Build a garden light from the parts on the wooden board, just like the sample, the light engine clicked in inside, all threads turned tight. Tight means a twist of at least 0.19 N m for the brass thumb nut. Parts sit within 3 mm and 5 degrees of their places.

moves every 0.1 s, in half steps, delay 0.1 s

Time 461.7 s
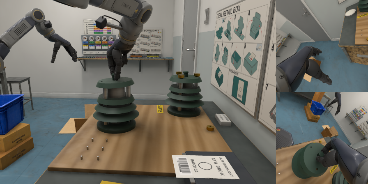C514 R481533426499600500446500584004t521535624i516561626m505548621r490543556l478542551e472476335 L405528517500600500421500438096t515512623i521394624m504394625r487393622l472396602e348525455

R498514497t494524491m500494497
R498516497
Rt504520492i496480492
Rt506521492i496480492m500495497
hold
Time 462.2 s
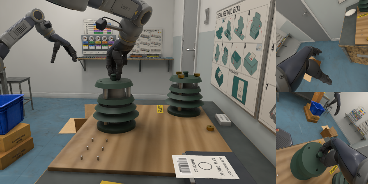C514 R481533427499600501446498584000t510538623i524558625m506548622r490543556l478542551e472477335 L404528518500600500421500438096t515512623i521394624m504394625r487393622l472396602e348525455

Rt508522491i497480492
hold
R499512491 L499498498
R499502491t506524489i494488495
R498490494t505522490m499493497e505484497
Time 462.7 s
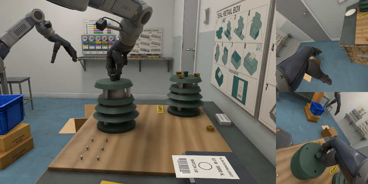C514 R481534427499600501446499584000t513541622i526550623m507549622r490543556l478542551e472477335 L404528518500600500421500438096t515512623i521394624m504394625r487393622l472396602e348525455

R498482494i496493497
R498478497m498491496
R497484499t501497502i501507502m499500502r500497510l501497509
Rt501499503
Ri501506502
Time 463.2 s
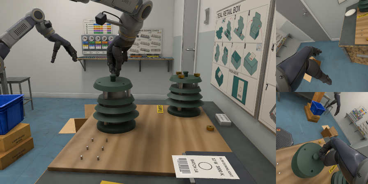C514 R481530426500600500445500584000t513543622i522549623m506551624r490542558l478541553e473474334 L405527517500600500421500438096t515512623i521394624m504394625r487393622l472396602e348525455

R498498501t501501500i500501501
Rt502513495i499493498m499493497r500500499l500501499
Rt503523489i498487495m499488494r500500497l501500497
Rt503526487i497487494m499486492l501500497
Rt501517493i498492497m498492496r500500497l501501497
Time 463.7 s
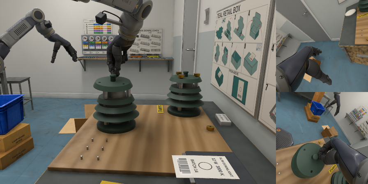C514 R481530426500600500445500584000t516544623i523552624m507549625r490540564l479539558e473474334 L405528517500600500421500438096t515512623i521394624m504394625r487393622l472396602e348525455

Rt500507497i499497499m498497498r500500497l501501497
Rt500499500i501501501m501501501
Rr500501497l500500498
Rr500501498l500501499
Ri500499499r500502499
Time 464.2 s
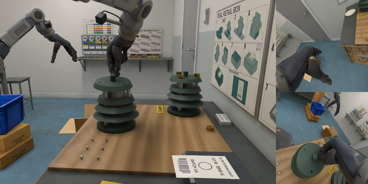C514 R481530426500600500445500584000t516543623i524554626m506550625r490541559l479540554e473474334 L405528517500600500421500438096t515512623i521394624m504394625r487393622l472396602e348525455

Rr500501501
R498494501t499499500i500501500m500502500l500500501
R501488502t499490501i500508501m500511501r500499503l501499502
R500484500t499481501i501514501m500517501r500498504l500499504
R496482493503500501500t499480500i500517500m500521500r500498504
R492484484508500502500t500486500m500514500r500499503l500500503
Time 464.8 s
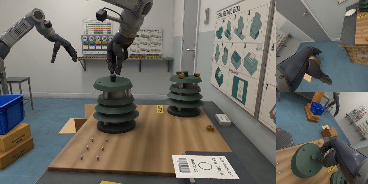C514 R481527427500600500445500584017t515530624i525563626m506562626r490540563l479540557e473473334 L405528517500600500421500438096t515512623i521394624m504394625r487393622l472396602e348525455

R493492478513500506500t500494500r500500502
R493498476514500507500m500501500
R493502478513500506500r500501501l500499501
R493504483509500503500
R495504489507500503500
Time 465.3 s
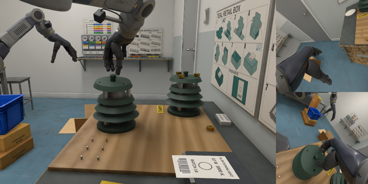C514 R480526421495599512446487583036t515521624i524572625m506572626r490540565l479539559e467478327 L405528517500600500421500438096t515512623i521394624m504394625r487393622l472396602e348525455

R497504495
hold
R497500499500500500500
hold
hold
R497508502496500498500
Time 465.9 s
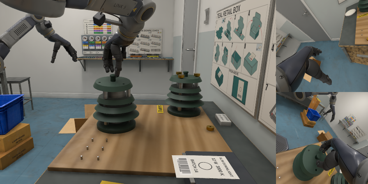C514 R480527420494599514446485583036t515521624i524572625m506572626r490540566l478539560e464480326 L405528517500600500421500438096t515512623i521394624m504394625r487393622l472396602e348525455

R494520506494500494500e510492508
R494526506495500496500
R495526503
R497516502
R497504499
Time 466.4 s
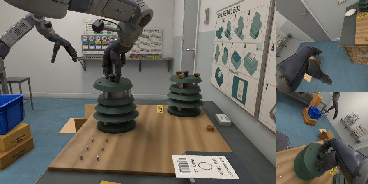C514 R479533421496599511446489583036t515521624i524572625m506572625r490540566l478539560e465481327 L405528517500600500421500438096t515512623i521394624m504394625r487393622l472396602e348525455

hold
hold
Rt500504500i500495500m500496500
Rt500512500i500489500m500489500
Rt501511498i499495499m500495498r500500499l500501499
Rt502522494i498490497m500490496r500500497l501500497
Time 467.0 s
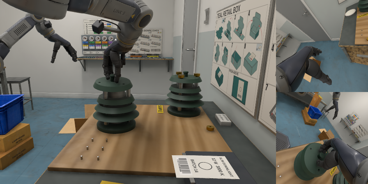C514 R479533421496599511446489583024t515526625i524565626m506565626r490540566l478539560e465481327 L405528517500600500421500438096t515512623i521394624m504394625r487393622l472396602e348525455

Rt503528489i498487495m500487494l501501497
Rt502523491m500488496r500500497
Rt502518493r500500497l501501498
Rt501518493i498489497l500500498
Rt501519493m499489496r500500497l500500498
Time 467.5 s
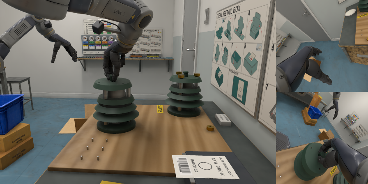C514 R479533421496599511446489583009t516537622i524561624m506561624r490540561l479540556e465481327 L405528517500600500421500438096t515512623i521394624m504394625r487393622l472396602e348525455

R497498499t502520492i498489497l500500498
R498492501500496500500r500501497l500501498
R499486503499492498500
R501488504499488498500t501518493l500501498
R501496504499484498500t501517493i498490496m500490496r499501498
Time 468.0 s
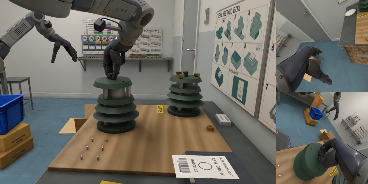C514 R479532422496599510442490581009t516537622i523561625m506561624r490541558l479541553e466480328 L405528517500600500421500438096t515512623i521394624m504394625r487393622l472396602e348525455

R501498504500484500500t501516494i498491497m500491496
R501496504500484500500t501515494l500501499
R501498504499484498500t501514495i499492498m500492497r500502499
R501498504499484498500
R501498504497486499500t500514495m500493497
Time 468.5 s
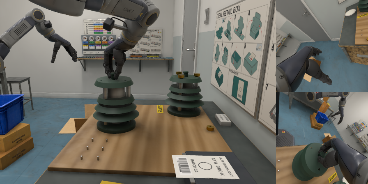C514 R480532423495600509430490571009t516536623i523561625m506561624r490543556l478542551e470479333 L405528517500600500421500438096t515512623i521394624m504394625r487393622l472396602e348525455

R501498504497486499500t500512496i499493498e517488522
R501498504499484498500t500511496i499494497m500494497
R499498503499484498500t500510497i499495498
R499498503499484498500m500495498
R501498504499484498500t501514495i499494498m500493497
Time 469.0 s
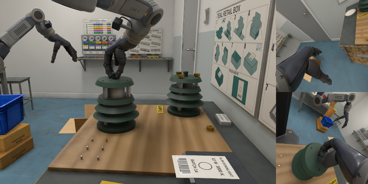C514 R481532424495600506420492560010t516535623i523561625m506561624r490543556l478542551e474477339 L405528517500600500421500438096t515512623i521394624m504394625r487393622l472396602e348525455

R501500504500486500500t501516494i499493498
R499500503500488500500t501517494i499491497m499491496
R498500501499492498500
Rt501516494
R497498499t501515495i498492498m500491497
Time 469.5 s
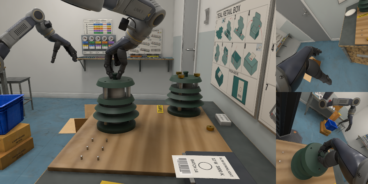C514 R481532425495600505414493551009t516536623i524560625m505561624r490543556l478542551e476476344 L405528517500600500421500438096t515512623i521394624m504394625r487393622l472396602e348525455

Rt500513496i498493498m501492497
Rt500512496m501493497
Rt500510497i499494498m500494498
Rt500506498i499497499m500496498
R497498499500502500500t500504499i499498499m500497499
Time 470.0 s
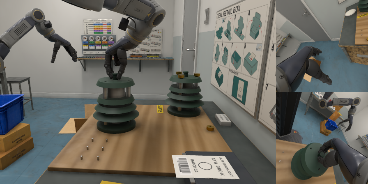C514 R481532425495600505414493551010t516535623i524560625m506560625r490543556l478542551e476476344 L405528517500600500421500438096t515512623i521394624m504394625r487393622l472396602e348525455

Rt499502499i499499499m500498499r500500501
Rr500499501l501499501
R497500499t500505499
R497502502t501510497i500496499m500496498
R498504501t502515495i499493499m500493497
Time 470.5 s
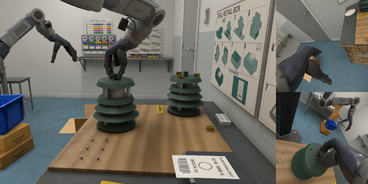C514 R481532425495600505415493552012t515534624i523561625m506561625r490542557l479541552e476477344 L405528517500600500421500438096t515512623i521394624m504394625r487393622l472396602e348525455

R497504499t501515495i499493498
R496504498i499493498m500492497r500501499
R497508499t501511496i499494498m500493497l500501499e501498502
R497510499t501509497i499495499m500494498
R497510499t501508498i499496499m500495498
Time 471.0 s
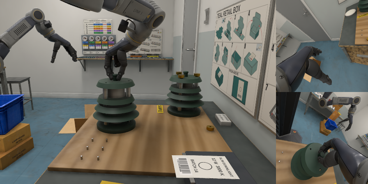C514 R481533425495600505415493552010t516535623i524560625m506560624r490543556l478542551e476477344 L405528517500600500421500438096t515512623i521394624m504394625r487393622l472396602e348525455

R499512498
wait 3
R497504499
R496494498
R497488499t501507498i499497499
R497484499t501506498m500496498
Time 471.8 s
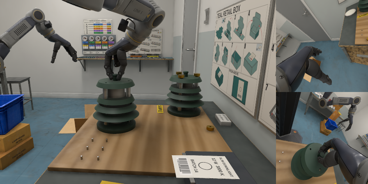C514 R481533425495600505415493552010t516535624i524560625m506560625r490543556l478542551e476476344 L405528517500600500421500438096t515512623i521394624m504394625r487393622l472396602e348525455

R496486498t501505499i499498500m500497499
R496490498t500504499r500500501l500499501
Rr500499501
Rt500503499i500498499m500498499r500499502l501499502
Rt500502499i500499499r500499502l501499502
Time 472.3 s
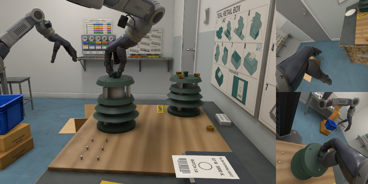C514 R481530425495600505415493552012t516534624i523561626m507560625r490542557l478541552e476476343 L405528517500600500421500438096t515512623i521394624m504394625r487393622l472396602e348525455

Rt500501500m500499500r500499503l501499503
Rr500499503
Rt500507498i500498499m500498499
R497498499500502500500m500497499r499501499l500501499
R498498501500506500500t500506499i500497500
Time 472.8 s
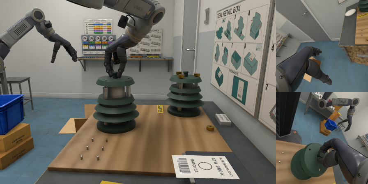C514 R481530425495600505415493552012t516534624i524561625m507560625r490541561l479540555e476476343 L405528517500600500421500438096t515512623i521394624m504394625r487393622l472396602e348525455

R498500501500510500500t501507499r500501498
R497500499500510500500t501508498i499496499m499496498r500500498l500500498
R496500498500510500500t501505498i499497499
R497500499t500503499i499498499m500497499l501500500
Rt500502499m500499499r500500501
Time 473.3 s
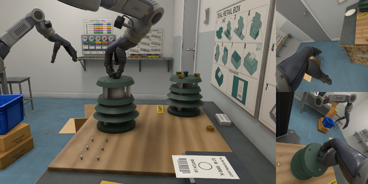C514 R481531425495600505420493559011t516534624i524561625m506560625r490542558l478541552e475477341 L405528517500600500421500438096t515512623i521394624m504394625r487393622l472396602e348525455

Rt500502500i500499500m500499500r500499503l501499502
R497498499t500501500r500499503l500499503
Rm500499500r500499503l500499503
Rr500500502
Rm501500500r500500502l500500502
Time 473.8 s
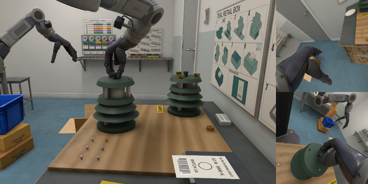C514 R481531425495600505420493559013t516533625i524561626m506560625r490541561l479540556e475477341 L405528517500600500421500438096t515512623i521394624m504394625r487393622l472396602e348525455

R497500499500504500500t500501499r500500502e501496497
R497500499500506500500e498496494
R497500499500504500500m499500500l501500501e498500497
R497500499r500500501e500502500
R497502499t500502500m499499500e500502500
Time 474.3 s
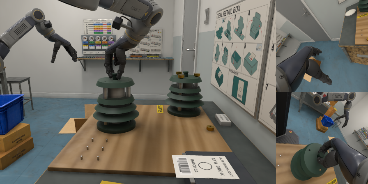C514 R481532425495600505421493561014t516532624i524561626m506561625r490541564l479540558e475476340 L405528517500600500421500438096t515512623i521394624m504394625r487393622l472396602e348525455

R497504499t500505499i500498499m500498499r500500499l500500499e500500500
R497504499t500506499r500500498l500500498
R497504499t500504499r500500497
R497506499
R497506499t500502500
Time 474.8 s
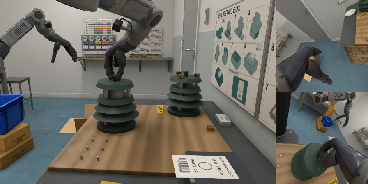C514 R481533425495600505421493561012t516533624i524561625m506560625r490541562l479540556e474477340 L405528517500600500421500438096t515512623i521394624m504394625r487393622l472396602e348525455

R497504499m500499500r500500501
R497504499i499499500l500500501
Rt500502499
Rr500500501
Rt500501500r500500501
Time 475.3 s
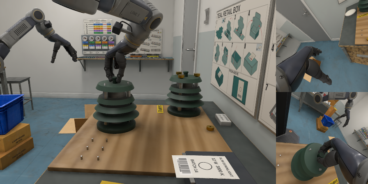C514 R481535425495600505421493561013t516533624i523561626m506560625r490541562l478540557e474478341 L405528517500600500421500438096t515512623i521394624m504394625r487393622l472396602e348525455

Rr500500501l501500501
Rt499501500r500500501
hold
R499500498i500499500r500500501
R499504498l500500501
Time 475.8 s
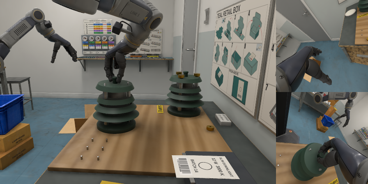C514 R481535425495600505421493561013t516532625i523561626m506560625r490541564l479540558e474478341 L405528517500600500421500438096t515512623i521394624m504394625r487393622l472396602e348525455

R497506499
R498504501
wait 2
Rm500500499
Rt500501500i500499500m500500499
Rt500499500i500501500m500501500
Rt500497500i500502500m500502501
Rt500496500i500504500m500504501
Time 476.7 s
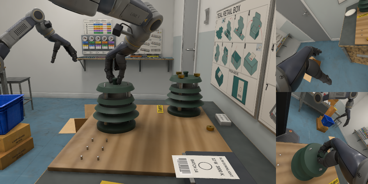C514 R481536425495600505421493561015t515532625i524562626m506561625r490541564l479539558e474478341 L405528517500600500421500438096t515512623i521394624m504394625r487393622l472396602e348525455

Rt500495500i500505500m500505500
Rt500492500i500509500m500509500r500500501
R497500499i500506500l500500501
hold
hold
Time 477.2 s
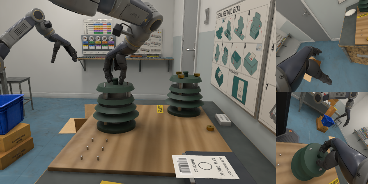C514 R481536425495600505421493561033t515523625i524571626m506571626r490541565l479539559e474478341 L405528517500600500421500438096t515512623i521394624m504394625r487393622l472396602e348525455

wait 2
R497494499r500499501
R497474499
R496452501500504500500
R488440510499516498500e505476489
R479442523499530498500e502474482
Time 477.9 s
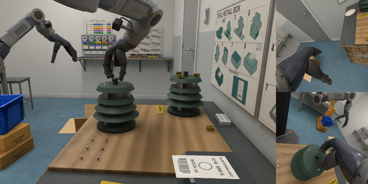C514 R481531426495600506422493562034t515522625i524571626m506572626r490540566l479539559e474477340 L405528517500600500421500438096t515512623i521394624m504394625r487393622l472396602e348525455

R469476537499544498500e496490483
R463514546496556498500e492504488
R459530551497562499500e495506496
R459534551499562498500
R461538550497560499500
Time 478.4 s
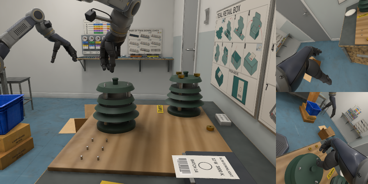C514 R473527436499600504456496590034t515522625i524571626m506572626r490540566l479539559e474474336 L405528517500600500421500438096t515512623i521394624m504394625r487393622l472396602e348525455

R458542549497558499500e497542531
R459552551499558498500e482580541
R461566550499558498500
R467580544498552501500
R471592536500544500500
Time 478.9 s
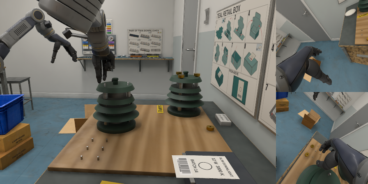C514 R463541449500600501510499599034t515522625i524571626m506572626r490540566l479539559e471487345 L405528517500600500421500438096t515512623i521394624m504394625r487393622l472396602e348525455

R479600523499530498500
R487598513499518498500e455554523
R493578504499508498500
R497554499
R498530497
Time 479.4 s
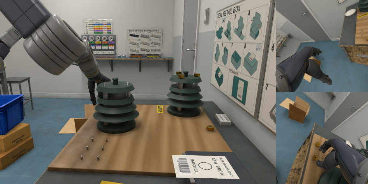C514 R458565456500600500535500594034t515522625i524571626m506572626r490540566l479539559e459505353 L405528518500600500421500438096t515512623i521394624m504394625r487393622l472396602e348525455

R499512498
R499502498500502500500
hold
hold
hold
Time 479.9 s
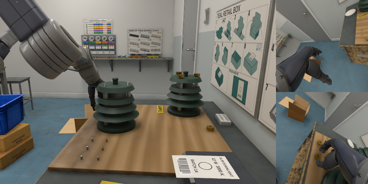C514 R458569455500600500536500593034t515522625i524571626m506572626r490540566l479539559e457507353 L405528517500600500421500438096t515512623i521394624m504394625r487393622l472396602e348525455

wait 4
R499510498
R499522498
R499526498
R499520498
R499512498
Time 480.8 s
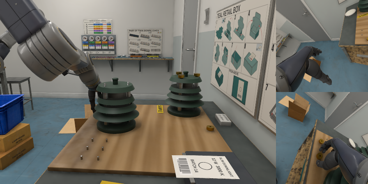C514 R458574455500600500536500593034t515522625i524571626m506572626r490540566l479539559e456508353 L405528517500600500421500438096t515512623i521394624m504394625r487393622l472396602e348525455

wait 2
R499498498
Rt500505500i500494500m500495500
Rt500511500i500493500m500489500
Rt500506500i500492500m500494500
Rt500505499i500494499m500494499
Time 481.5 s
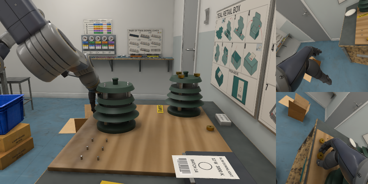C514 R458575455500600500536500593025t515526625i524567626m506567626r490540566l479539559e455509354 L405528517500600500421500438096t515512623i521394624m504394625r487393622l472396602e348525455

Rt500504499
Rt501512496i499494498m500494497r500500498l500500498
R499496498t501517495i499493498m500493497r500500497
R499476498r500500497l501500497
R499450498i499492498r500500497
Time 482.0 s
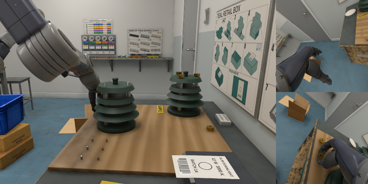C514 R458575455500600500536500593018t515530624i524563626m506563625r490540565l479540558e455508353 L405528517500600500421500438096t515512623i521394624m504394625r487393622l472396602e348525455

R502424499499498498500r500500497l501501498e531472496
R504406495499494498500m499492497r500500497l500500498e542460494
R510400486500488500500t502516495i498492497r500500497l500500498e546450486
R519400478500482500500t502519495i498491497m499491497r500500497l500500498e551436476
R530406469500472500500t503521493i498490496m500490496l500501498
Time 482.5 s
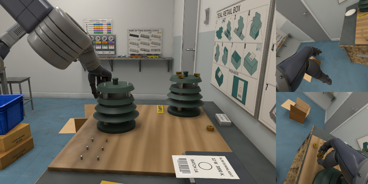C514 R460554454501600500531500595017t515530624i524562626m506563625r490540560l479540555e463500351 L405528518500600500421500438096t515512623i521394624m504394625r487393622l472396602e348525455

R538412460498462501500t503522493r500501498l500501498
R547420452498456501500l500501498
R556428446501452502500
R562436442501446502500t502521493i498489497r499501499l500501499
R565444438500442500500
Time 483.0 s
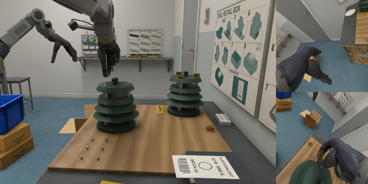C514 R471531443501600499496501600017t516530624i524563625m506563625r491540558l478541552e474476339 L405528517500600500421500438096t515512623i521394624m504394625r487393622l472396602e348525455

R566452437500440500500
R566466437501442502500r500502499
R556504446501450502500
R542542458498460501500
R524552475498478501500t502518494i498491497m500491496
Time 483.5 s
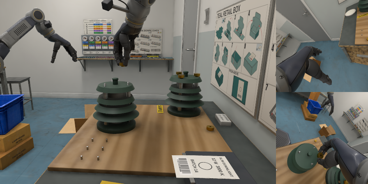C514 R489522426501600501446500584017t515530624i524563626m506563625r490543556l478542551e474472336 L405528517500600500421500438096t515512623i521394624m504394625r487393622l472396602e348525455

R508542490500492500500t501516495i499492497m500492497
R499526498t501515495m499493497e502504506
Rm499493497e503498505
R497500499
hold
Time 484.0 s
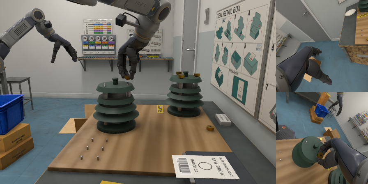C514 R492531423500600500437500578017t515530624i524563625m506563625r490543556l478542551e474475338 L405528517500600500421500438096t515512623i521394624m504394625r487393622l472396602e348525455

hold
hold
L497504499
Re504504502 L497510499e501512502
Re506510501 L497518499e502522503
R497496499e504514499 L497524499e503528505
